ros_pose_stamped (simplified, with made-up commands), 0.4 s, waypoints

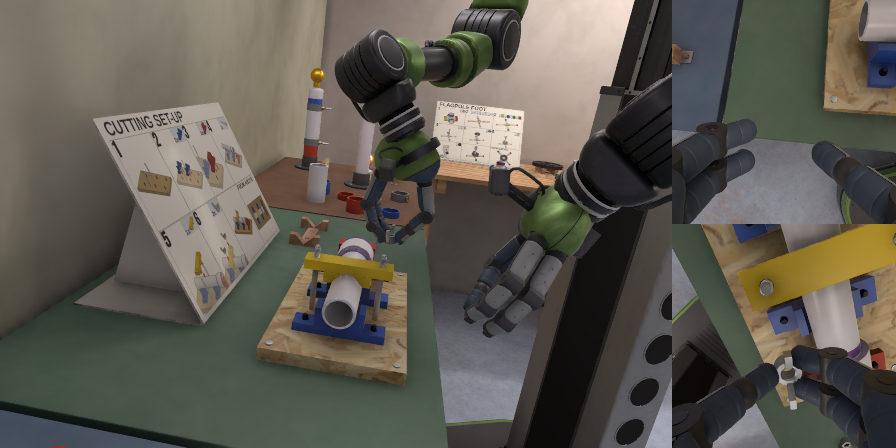R 419 91 918, -1 -11 -99, 82 -57 5, 7, tips 0 -12 145, 12 12 146, -12 12 146. L 400 317 914, 52 -2 -85, -33 -93 -18, 37, tips 0 28 145, 12 -27 147, -12 -27 147. Base. Camera 675 716 1135, -25 -92 -31, -97 22 11
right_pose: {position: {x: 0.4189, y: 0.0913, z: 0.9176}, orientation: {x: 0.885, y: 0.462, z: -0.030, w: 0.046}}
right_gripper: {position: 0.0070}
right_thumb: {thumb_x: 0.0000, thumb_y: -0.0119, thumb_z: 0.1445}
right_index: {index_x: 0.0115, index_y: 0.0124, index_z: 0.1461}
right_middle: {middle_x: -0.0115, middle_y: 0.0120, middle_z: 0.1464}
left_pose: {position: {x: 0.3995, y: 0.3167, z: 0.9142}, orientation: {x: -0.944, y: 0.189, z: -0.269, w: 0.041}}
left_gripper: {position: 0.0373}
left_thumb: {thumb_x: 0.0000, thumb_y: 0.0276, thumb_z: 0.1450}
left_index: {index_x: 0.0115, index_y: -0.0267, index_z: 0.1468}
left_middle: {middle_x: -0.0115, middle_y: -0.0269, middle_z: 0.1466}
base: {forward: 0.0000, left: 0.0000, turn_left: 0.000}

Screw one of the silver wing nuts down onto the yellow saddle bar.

right_pose: {position: {x: 0.4427, y: 0.1412, z: 0.9220}, orientation: {x: 0.891, y: 0.450, z: -0.029, w: 0.046}}
right_gripper: {position: 0.0000}
right_thumb: {thumb_x: 0.0000, thumb_y: -0.0038, thumb_z: 0.1415}
right_index: {index_x: 0.0115, index_y: 0.0049, index_z: 0.1430}
right_middle: {middle_x: -0.0115, middle_y: 0.0031, middle_z: 0.1424}
left_pose: {position: {x: 0.3997, y: 0.3170, z: 0.9140}, orientation: {x: -0.944, y: 0.189, z: -0.269, w: 0.041}}
left_gripper: {position: 0.0376}
left_thumb: {thumb_x: 0.0000, thumb_y: 0.0278, thumb_z: 0.1450}
left_index: {index_x: 0.0115, index_y: -0.0264, index_z: 0.1467}
left_middle: {middle_x: -0.0115, middle_y: -0.0266, middle_z: 0.1465}
base: {forward: 0.0000, left: 0.0001, turn_left: 0.000}
